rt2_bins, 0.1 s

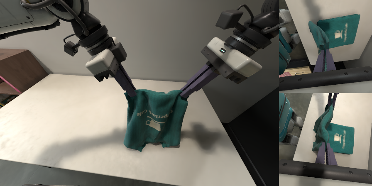R 402 -138 342, 4 40 -92, 100 5 6, 6. L 393 49 341, 7 -39 -92, 100 4 5, 7. Base. Camera 151 6 574, 71 5 -70, 7 -100 0

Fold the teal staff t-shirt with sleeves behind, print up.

0 138 128 124 128 128 128 240 138 129 124 129 129 128 240 128 128 128
